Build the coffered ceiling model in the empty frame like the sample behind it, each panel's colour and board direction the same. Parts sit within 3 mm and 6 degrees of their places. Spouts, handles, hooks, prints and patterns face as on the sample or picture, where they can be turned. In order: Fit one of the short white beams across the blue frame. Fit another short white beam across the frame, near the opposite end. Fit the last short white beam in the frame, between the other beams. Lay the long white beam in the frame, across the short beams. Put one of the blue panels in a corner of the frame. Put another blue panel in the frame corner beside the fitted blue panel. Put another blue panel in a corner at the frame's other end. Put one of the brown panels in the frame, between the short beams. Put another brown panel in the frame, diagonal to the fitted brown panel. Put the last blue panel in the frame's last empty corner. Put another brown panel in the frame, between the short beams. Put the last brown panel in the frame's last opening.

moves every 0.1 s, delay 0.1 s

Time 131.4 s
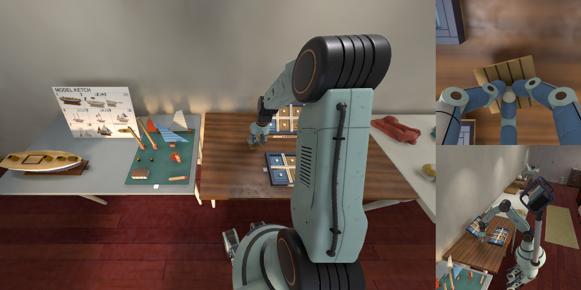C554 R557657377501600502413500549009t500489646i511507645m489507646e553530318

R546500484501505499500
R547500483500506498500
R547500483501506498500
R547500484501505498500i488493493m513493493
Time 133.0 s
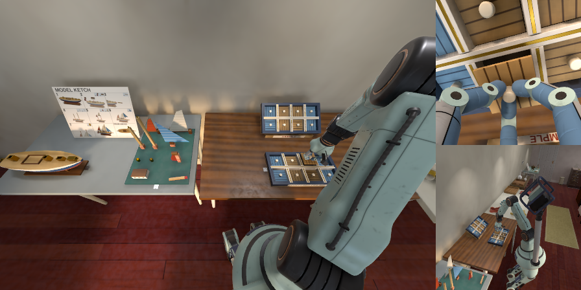C554 R624660354507600506429501570009t500489646i511507646m489507646e584528310

hold
R500505499
R500509498500500499500
R499507497
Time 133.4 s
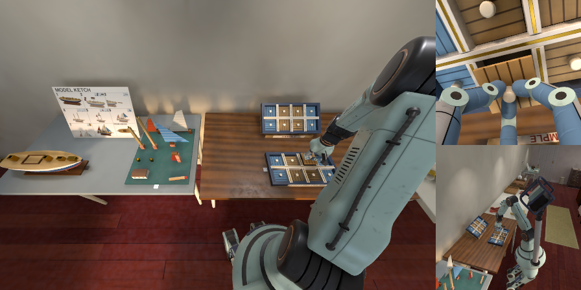C554 R624660354508599506429501570009t500489646i511507646m489507646e584529311

R498504497
R498504498498500502500
R500505500496500503500
R501508501495500504500t500510495i488494494m513494493
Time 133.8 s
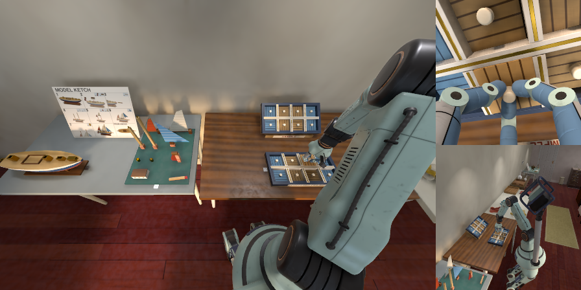C554 R623663353508600505429502570009t500489646i511507645m489507646e584530312

R502510502496500505500
R502510502497500504500
R501508501
R500505500
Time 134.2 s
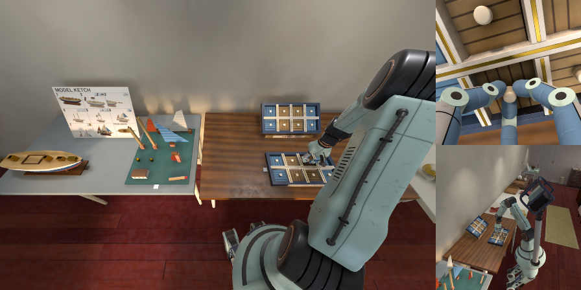C554 R624667354502600499428502570009t500489646i511507646m489508646e587535315

R500503500
hold
hold
R500501501t500507496i491495495m509495495
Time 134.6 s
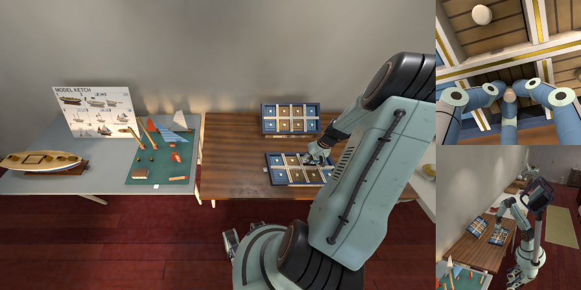C554 R624668354502600499428502570009t500489646i511507646m489507646e588535316

R500500501t500502499i497498499m503498499
Rt500499500i501501500m499501500
Rt500497500i503502500m497502500
Rt500496500i504503500m495503500
Rt500493500i506504500m492504500
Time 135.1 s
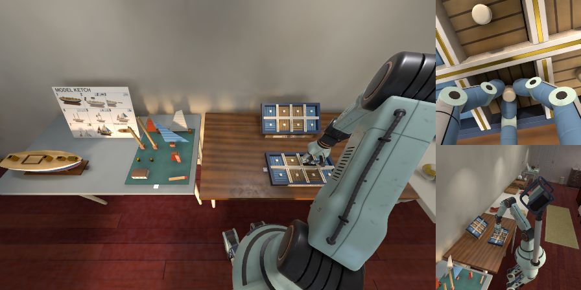C554 R624668354502600499428502570012t500486646i513507646m489507646e588535315

Rt500493500i508505501m491505501
R500500500t500496500i508505501m490505502
R500495500i508505501m491505502
R500487500i507504502m491505503
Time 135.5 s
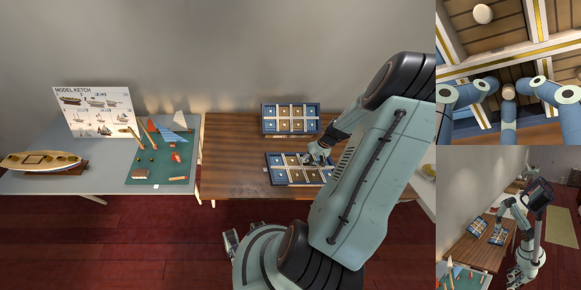C554 R624667354502600499428502570023t500479646i517510645m485509645e588535315

R501474499500501499500i503501501
R504463496501501498500i498498500m501499500
R510459489503503495500i496498500m505497499
R516461481504505492500t500494500i502501500m500500499
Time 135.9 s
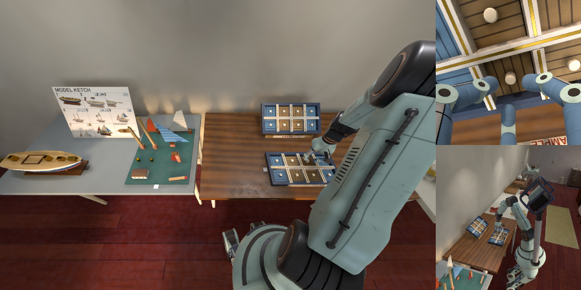C554 R625657353503600500429502570033t500479646i522512647m477513647e585529310

R521466475505507490500t500482500i513508500m488507500
R525472472507508488500t500472500i524514500m476514500
R527477470508509487500t500476500i521512500m478513500
R527479469508509487500
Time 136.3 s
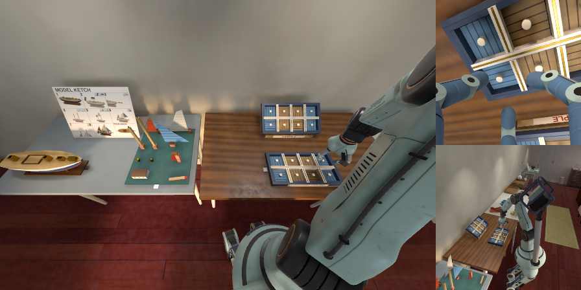C554 R634641343518598508437506577058t500462647i532518647m469518647e579517297

R526480470508508488500
R527481470509508488500m498501500
R527481470510508488500
R527481469510508488500
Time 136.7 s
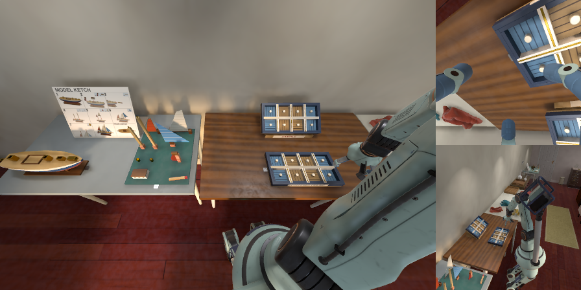C554 R647632330537591517449505586088t500448647i544526647m455526647e575511286

R527481469510508488500
R527481471510507489500
R527481471510506490500
R527482470511506490500
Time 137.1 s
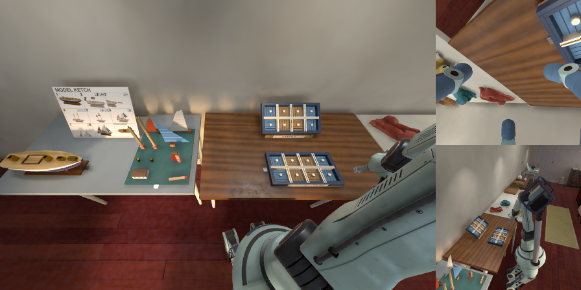C554 R659624318555579526459499591088t500448647i545526647m455526647e573508278

R523484473510506491500
R518487480507504493500
R510492489504502495500
R504497496
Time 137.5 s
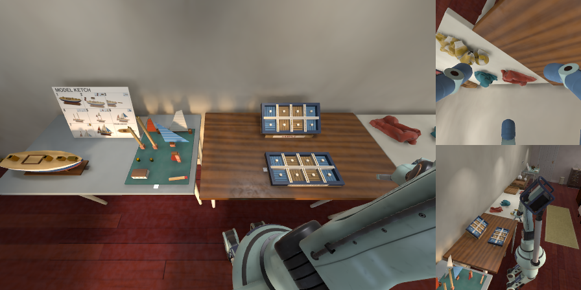C554 R669617307566568532465490593088t500448647i545526647m455526647e574507274

hold
hold
hold
hold
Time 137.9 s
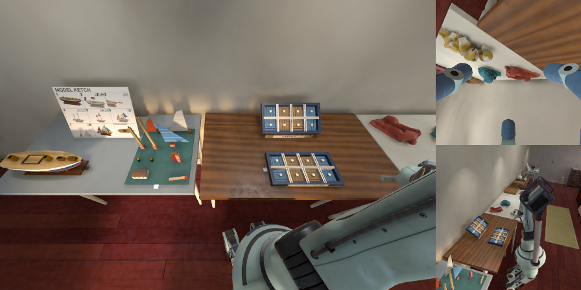C554 R670616306568566532466489593088t500448647i545526647m455526647e574507274

hold
hold
hold
hold
